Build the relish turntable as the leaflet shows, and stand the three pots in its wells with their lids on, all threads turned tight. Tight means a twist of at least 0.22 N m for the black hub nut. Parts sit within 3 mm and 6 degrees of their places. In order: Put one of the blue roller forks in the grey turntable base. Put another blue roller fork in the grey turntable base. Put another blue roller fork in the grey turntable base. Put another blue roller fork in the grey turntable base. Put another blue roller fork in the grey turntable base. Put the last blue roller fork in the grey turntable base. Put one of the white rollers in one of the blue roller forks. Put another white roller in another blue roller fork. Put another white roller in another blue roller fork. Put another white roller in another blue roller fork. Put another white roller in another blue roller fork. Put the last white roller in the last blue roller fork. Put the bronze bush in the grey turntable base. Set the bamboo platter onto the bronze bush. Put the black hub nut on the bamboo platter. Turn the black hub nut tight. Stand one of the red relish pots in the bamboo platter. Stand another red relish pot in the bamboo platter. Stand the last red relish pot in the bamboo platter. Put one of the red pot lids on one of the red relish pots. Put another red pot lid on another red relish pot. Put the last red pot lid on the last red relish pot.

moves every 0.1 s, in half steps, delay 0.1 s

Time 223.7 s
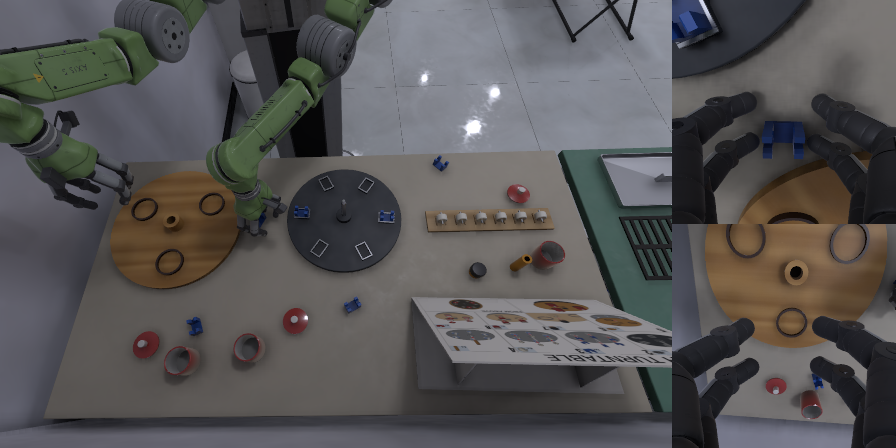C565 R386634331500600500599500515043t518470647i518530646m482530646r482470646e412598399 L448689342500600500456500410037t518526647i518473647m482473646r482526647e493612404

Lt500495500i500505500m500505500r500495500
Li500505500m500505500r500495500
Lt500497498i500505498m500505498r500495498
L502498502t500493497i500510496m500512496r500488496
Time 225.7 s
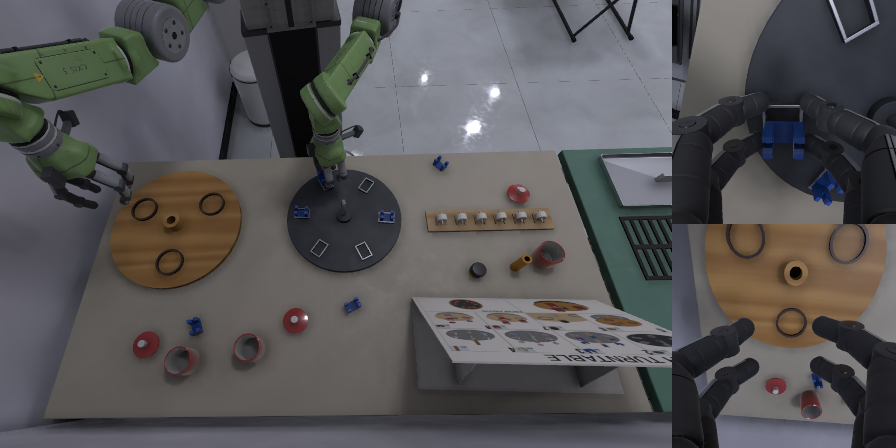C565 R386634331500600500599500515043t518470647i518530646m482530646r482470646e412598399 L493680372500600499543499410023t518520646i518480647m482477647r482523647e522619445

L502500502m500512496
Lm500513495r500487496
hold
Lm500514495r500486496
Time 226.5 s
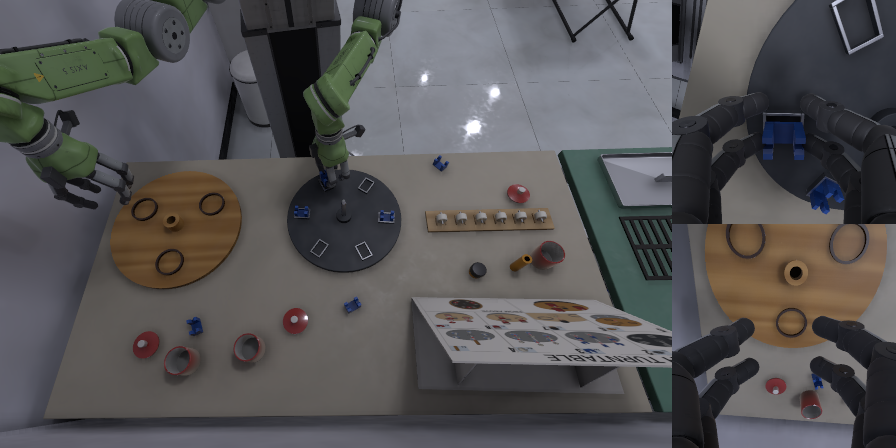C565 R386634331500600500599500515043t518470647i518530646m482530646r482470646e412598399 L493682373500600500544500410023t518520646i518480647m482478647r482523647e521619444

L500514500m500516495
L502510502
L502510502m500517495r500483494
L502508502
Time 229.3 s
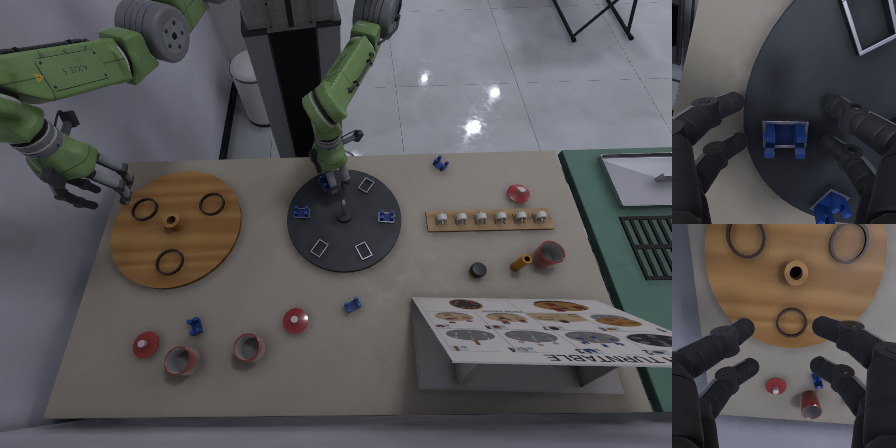C565 R386634331500600500599500515043t518470647i518530646m482530646r482470646e412598399 L492682373500600500544500410061t518539646i518461647m482461646r482539646e521619444

L502444502
L500464502t500495500i500505500m500505500r500495500
Lt500495500i500505500m500505500r500495500
L502500500500502500500i500506499m500506499r500494499
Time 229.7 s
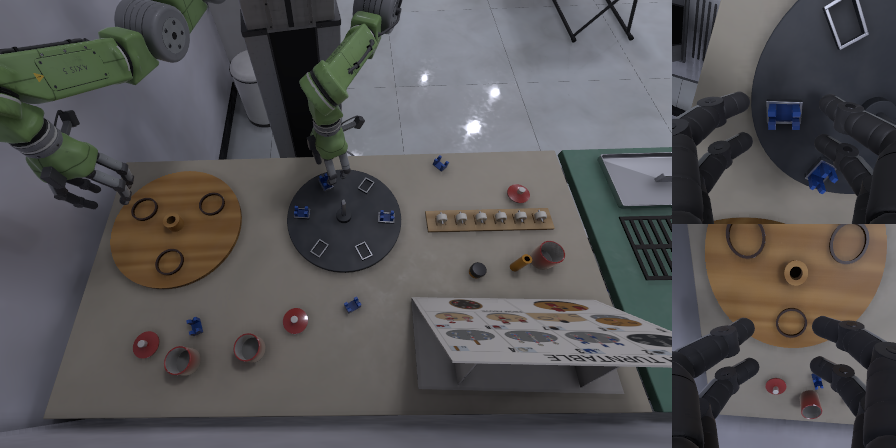C565 R386634331500600500599500515043t518470647i518530646m482530646r482470646e412598399 L492673373500600500544500410050t518533646i518467647m482467647r482533646e521617444

L502500500t500499500i500502500m500502500r500498500
Lt500496499i500506499m500506499r500494499
Lt500500501i500499500m500499500r500500501 B500500501
Lt500500501i500499500 B501500507
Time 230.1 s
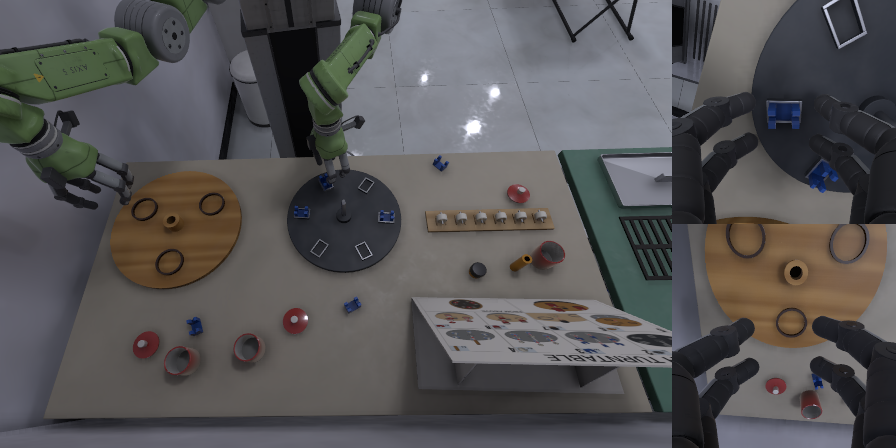C565 R386634331500600500599500515043t518470647i518530646m482530646r482470646e412598399 L493673373500600500543500410040t518529646i518472646m482472646r482528646e521617444

Lm500498501 B501501520
Lr500501500 B502502536
B503502550
B505502561
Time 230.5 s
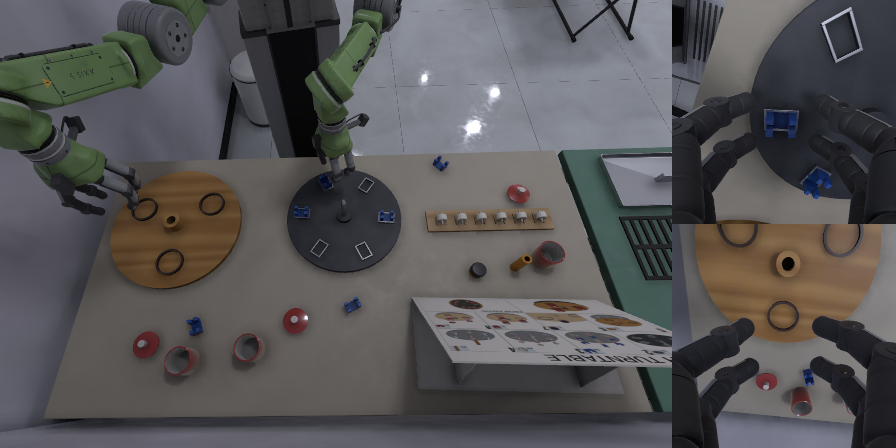C565 R395634325500600500598500522043t518470647i518530646m482530646r482470646e418598393 L498673374501600500549500413043t518530647i518470646m482470647r482529647e523617448

B505503569
B505504574
B505503577
B505503576
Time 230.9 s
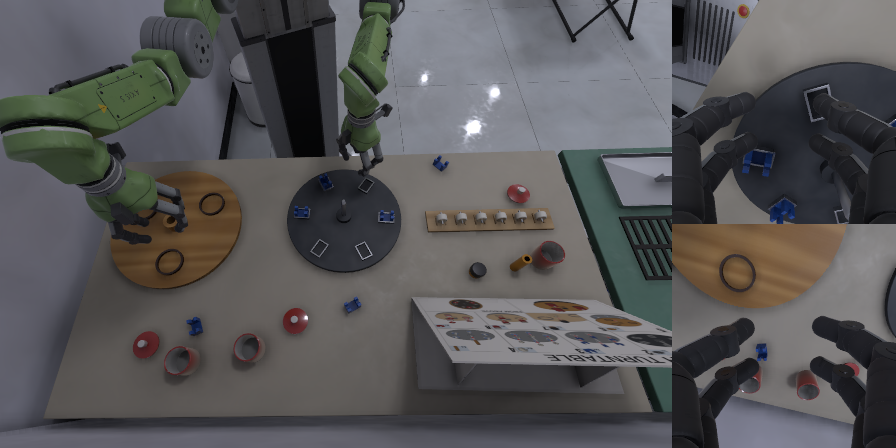C565 R424635311500600500591500541043t518470647i518530646m482530646r482470646e433598382 L516673380500600500566500425043t518530647i518470646m482470647r482530647e524617458

B505503572
B505503564
B504502553
B503502540
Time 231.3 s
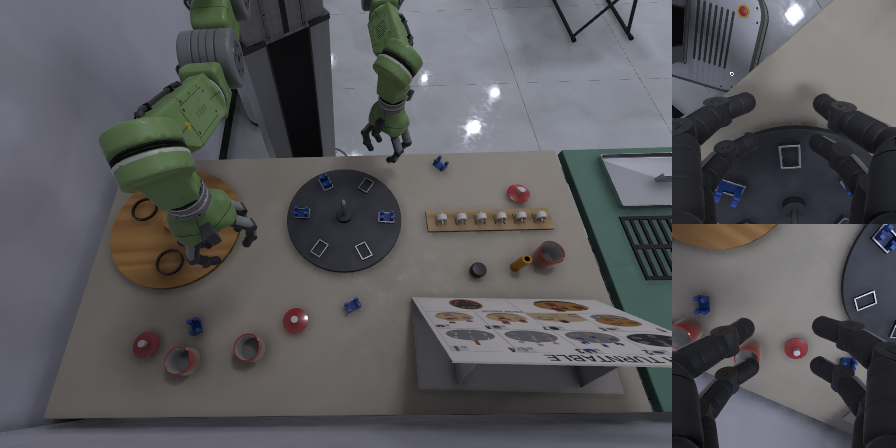C565 R455634304500600500581500558043t518470647i518530646m482530646r482470646e449598375 L531673389500600500579500439043t518530647i518470646m482470647r482530647e524617466

B502501526
B501500512
hold
Le500488503
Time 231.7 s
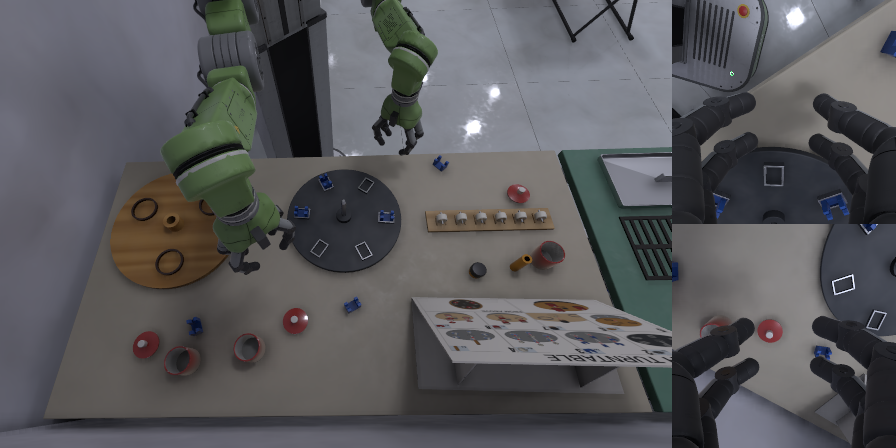C565 R465634302500600500577500563043t518470647i518530646m482530646r482470646e453598374 L536673393500600500583500444043t518530647i518470646m482470647r482530647e524617469

hold
hold
Le500490503
hold
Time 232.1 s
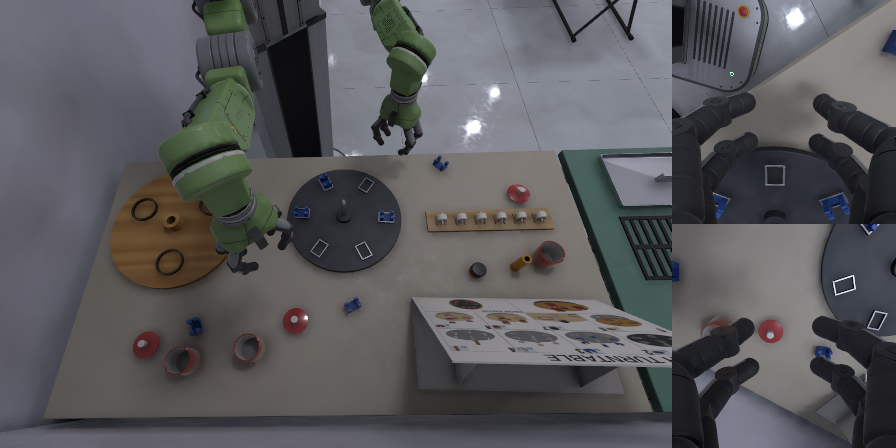C565 R464634302500600500577500563043t518470647i518530646m482530646r482470646e453598374 L535673392500600500583500444043t518530647i518470646m482470647r482530647e524616468

hold
hold
L508498499500502500500
L522498495500506500500
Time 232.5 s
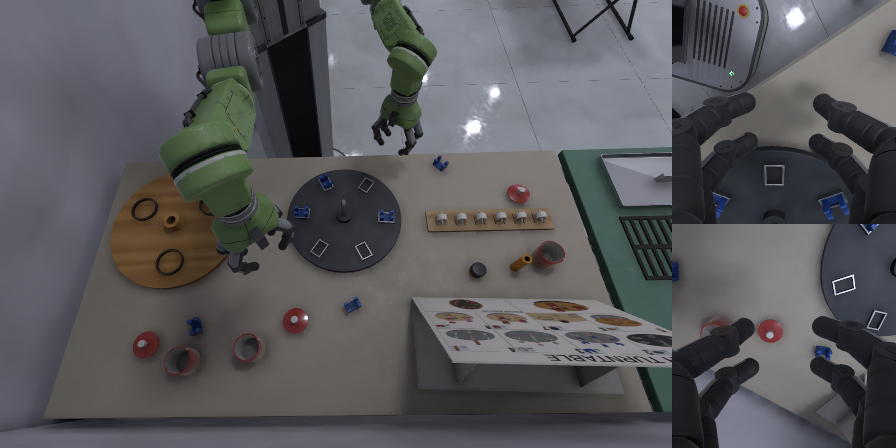C565 R464634302500600500577500563043t518470647i518530646m482530646r482470646e453598374 L536673392500600500583500444043t518530647i518470646m482470647r482530647e524615468

L543496489500510500500
L563498485500516500500
L583500479500522500500
L594504475498524499500
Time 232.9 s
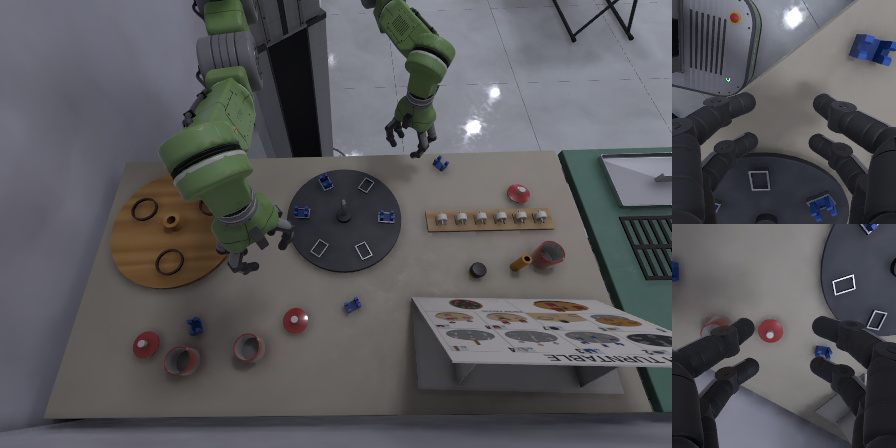C565 R465634302500600500577500563043t518470647i518530646m482530646r482470646e453598374 L548673389500600501576501435043t518530647i518470646m482470647r482530647e525615462

L590510477498522499500
L575516482498518499500
L553522487498514499500
L531526495498508499500
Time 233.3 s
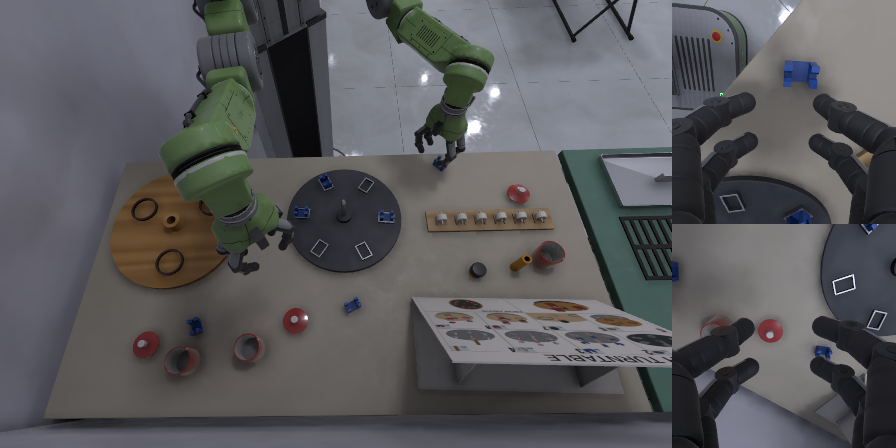C565 R465634302500600500577500563043t518470647i518530646m482530646r482470646e453598374 L564677384499600500567500425043t518530647i518470646m482470647r482530647e530615454

L514518499498504499500
hold
hold
hold
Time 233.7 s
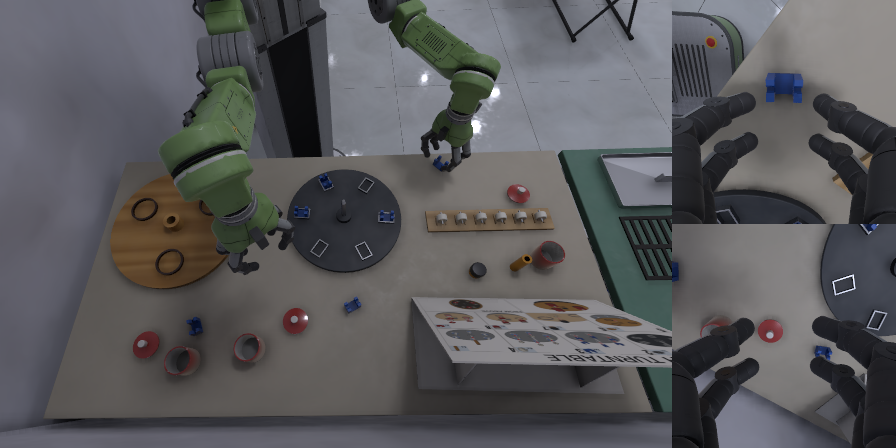C565 R465634302500600500577500563043t518470647i518530646m482530646r482470646e453598374 L566679384500600500565500424043t518530647i518470646m482470647r482530647e531616453

hold
L499516502
L499534502
L499538502
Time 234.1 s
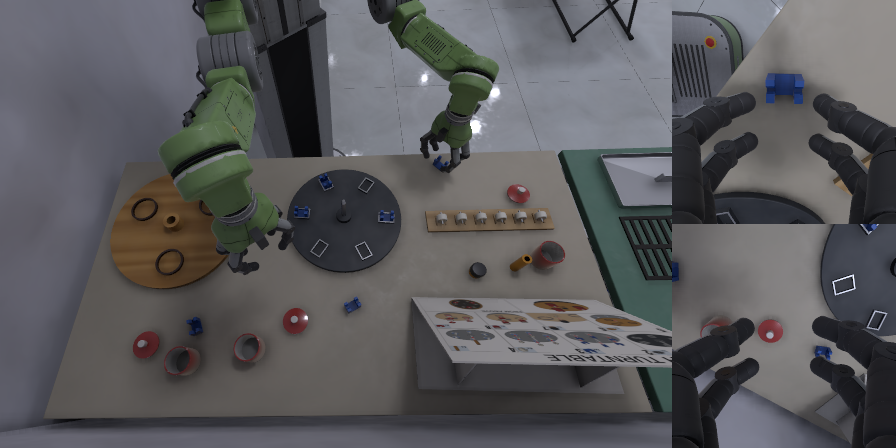C565 R465634302500600500577500563043t518470647i518530646m482530646r482470646e453598374 L566682384500600500565500424043t518530647i518470646m482470647r482530647e531617453

L500532500500500500500
L500524500
L499520502t500496500i500502501m500503500r500497500
L500512503t500494500i500508501m500505500r500495500
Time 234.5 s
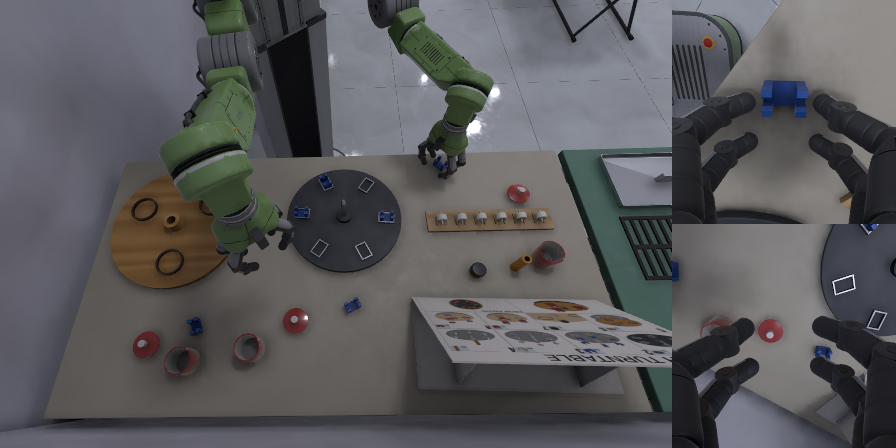C565 R465634302500600500577500563043t518470647i518530646m482530646r482470646e453598374 L566688384500600500565500424042t518529647i518470646m482471647r482529647e531619452

Lt500494499i500506500m500505500r500495500
L500500503t500494500i500506500m500505500r500495500
Li500505500m500505500r500495500
Lt500497499i500505499m500504499r500496499
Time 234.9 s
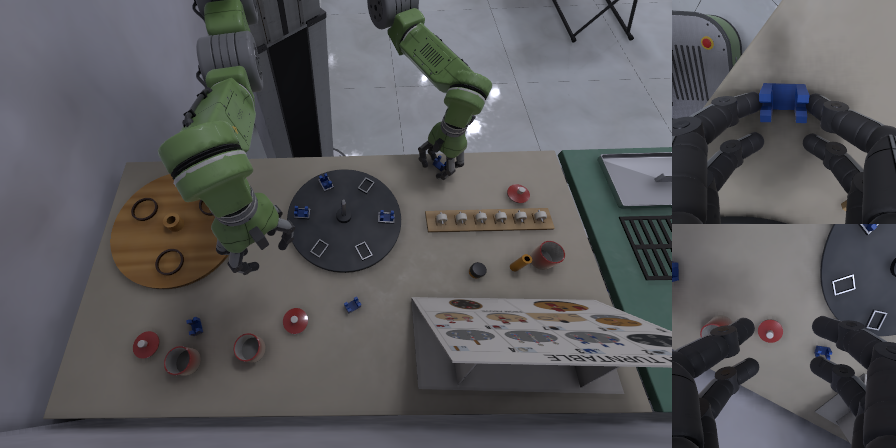C565 R465634302500600500577500563043t518470647i518530646m482530646r482470646e453598374 L566689384500600500565500424031t518523647i518476647m482477647r482523647e531619452

Lt500492496i500514495m500512496r500489496
L499498502t500487495i500521492m500517494r500483494
L499492502i500519493r500486495
L499482502t500486495i500520492m500509496r500491496
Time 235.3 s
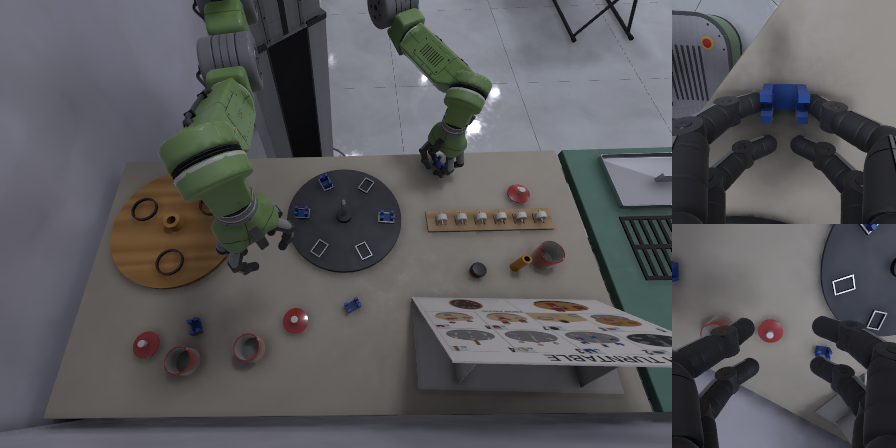C565 R465634302500600500577500563043t518470647i518530646m482530646r482470646e453598374 L566689384500600500565500424028t518522646i518478646m482492642r482508642e531619452

L490476499500506500500t500487495i500519493m500502499r500498499
L477472496501516498500t500489497i500516495m500498501r500501501
L457472492500532500500t500490497i500515496m500497502r500503502
L435472487500546500500i500514496m500497501
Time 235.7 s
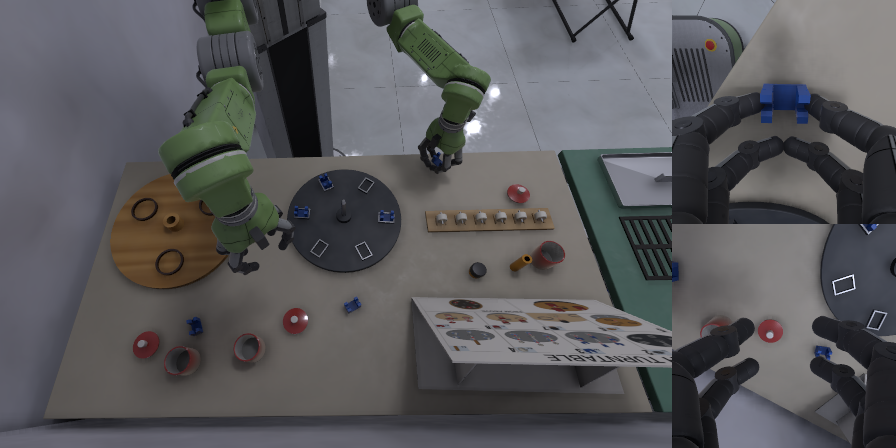C565 R465634302500600500577500563043t518470647i518530646m482530646r482470646e453598374 L561683383500600500556500417029t518523646i518478646m482492642r482508642e530617453

L413478482500560500500t500491497i500513496m500497501r500503501
L400484479500570500500i500512496m500497501r500503501
L396490478500574503500t500492498i500511497m500497501r500503501
L394494476500574503500e488488490
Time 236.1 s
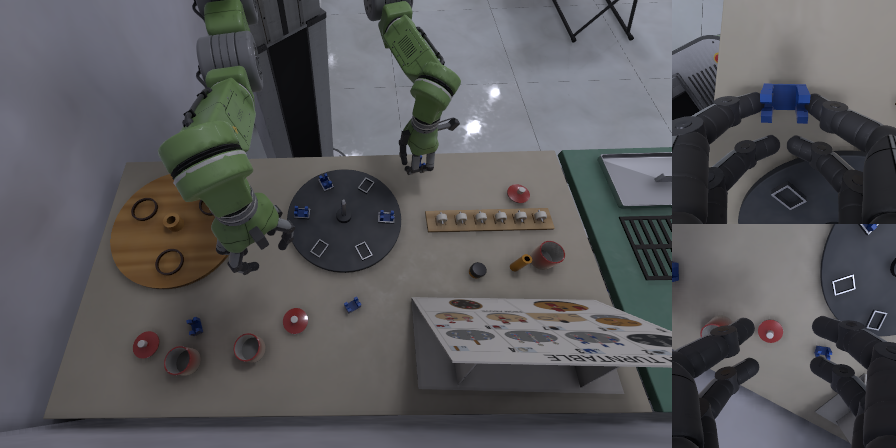C565 R464634302500600500577500563043t518470647i518530646m482530646r482470646e453598374 L542680378501600500512500401029t518523646i518477646m482489643r482511643e526615454

L394500476499574502500t500491497i500512496m500499500r500501500e487488484
L397500476499574502500
L406502481499566502500
L422504484499554502500i500513496m500501500r500499500
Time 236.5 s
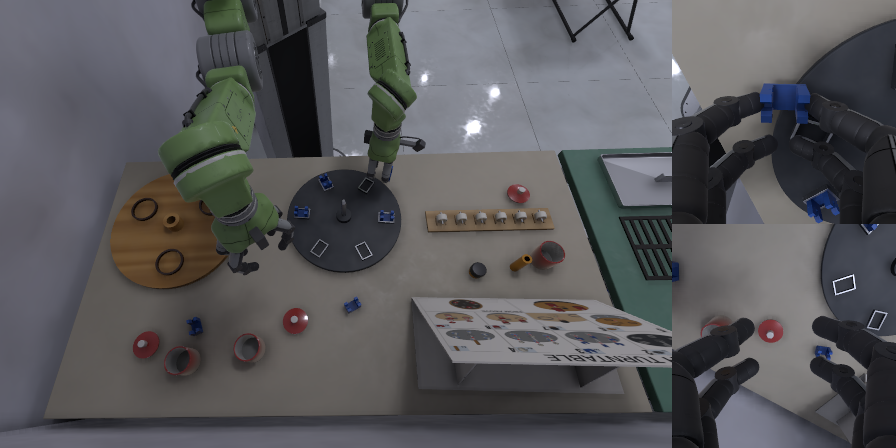C565 R464634302500600500577500563043t518470647i518530646m482530646r482470646e453597374 L521680373501600500462501408029t518522646i518477646m482488643r482512643e523613450

L445504488499538502500t500490497i500515495m500503499r500498499
L467504493499524502500r500497499
L486500498499512502500r500498499
Li500514496
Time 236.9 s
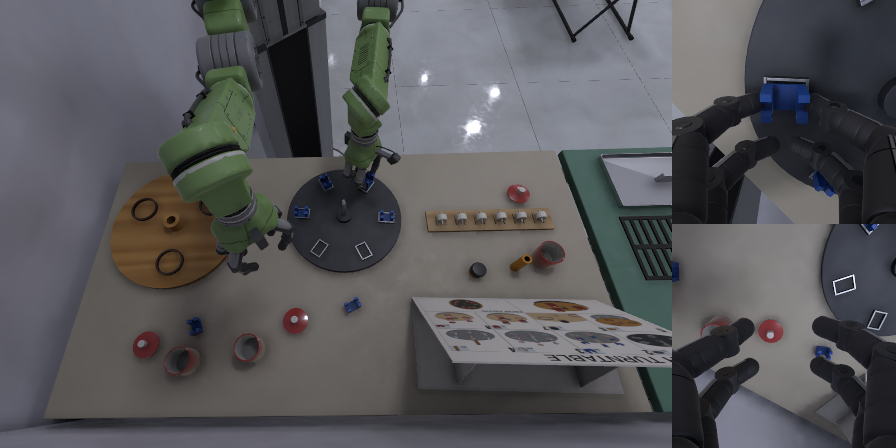C565 R464634302500600500577500563043t518470647i518530646m482530646r482470646e453597374 L512681371501600500444500417029t518522646i518477646m482490642r482510642e522613448

L500498503t500491497i500513496m500499500r500501500
hold
L500502503i500512496m500498501r500502501
L500512503i500513496
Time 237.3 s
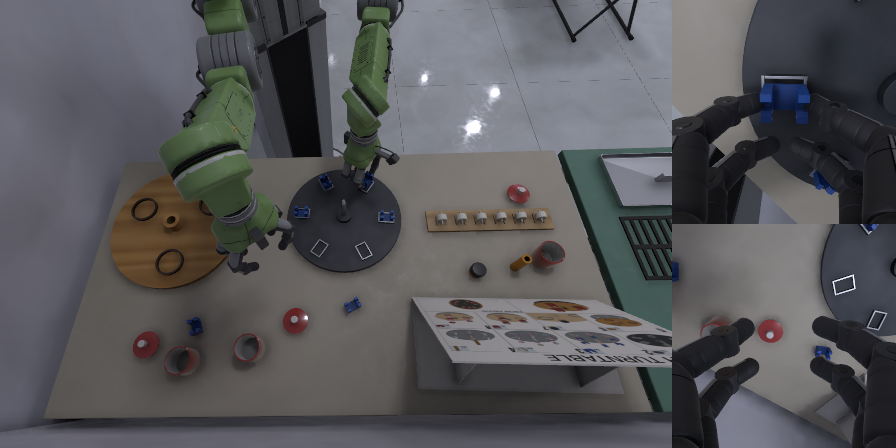C565 R464634302500600500577500563043t518470647i518530646m482530646r482470646e453597374 L512681371500600500444500417029t518522646i518477646m482489643r482511643e522613448

L500522503499498502500i500514496m500500501r500499500
L499522504m500501500r500499500
L500514503
L500510503i500513496m500500499
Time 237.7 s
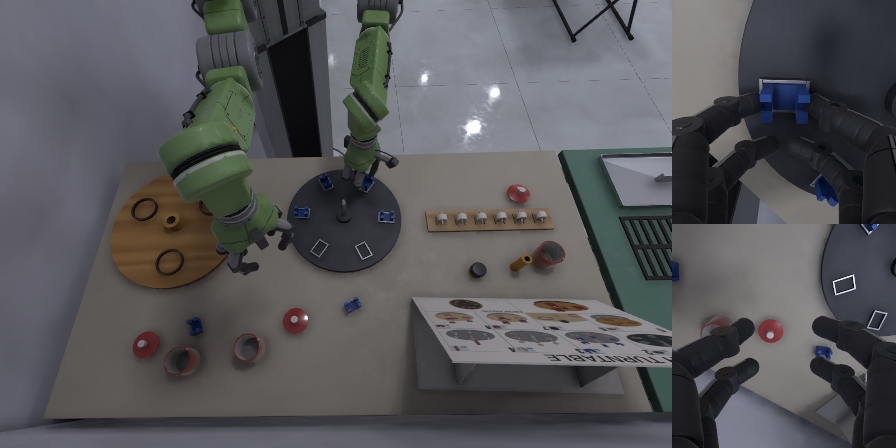C565 R464634302500600500577500563043t518470647i518530646m482530646r482470646e453597374 L512685371500600499445499417029t518522646i518477646m482489643r482511643e522615448

L500510503m500499500r500501500
Lt500492497i500512496m500498500r500502500
hold
Lt500491497i500513496m500500499r500500499
Lt500488496i500516495m500504498r500496498
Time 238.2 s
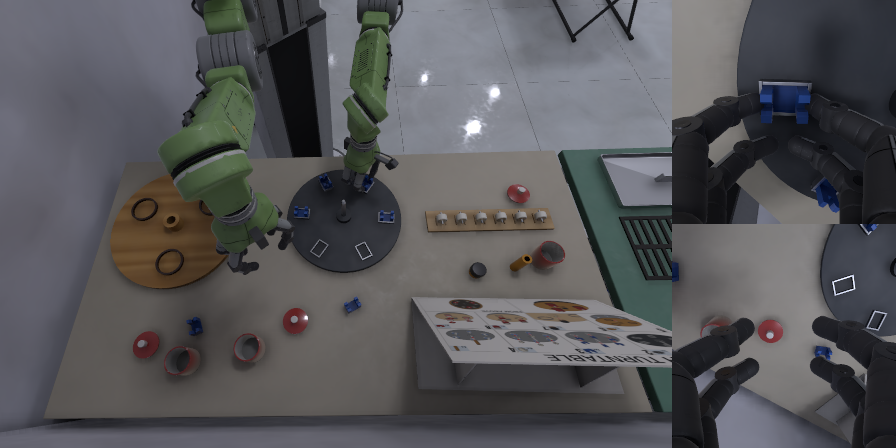C565 R464634302500600500577500563043t518470647i518530646m482530646r482470646e453597374 L512686371500600499445499417029t518523646i518478646m482488643r482512643e522615448

L500502503500500500500t500490497i500514496
L500500503t500497499i500505499m500501500r500499500
Lt500501500i500499500m500497501r500503501
Lt500501500i500498500m500495502r500505502
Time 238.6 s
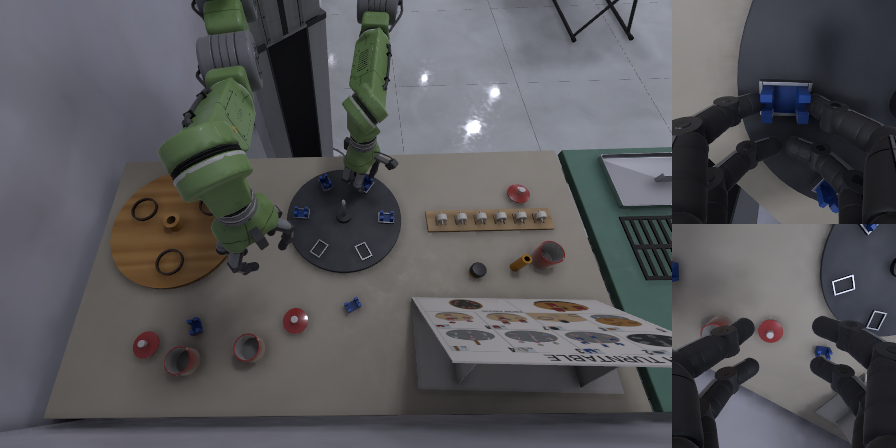C565 R464634302500600500577500563043t518470647i518530646m482530646r482470646e453597374 L512686371500600499445499417030t518524646i518477646m482490642r482510642e522615448

Lt500502500i500498500m500495501r500505501
Lt500502500i500498500m500496501r500504501
R499498502 L500496503t500505500i500495500m500491501r500509501
R491504498500494500500 L500480503t500505500i500496500m500489502r500511502
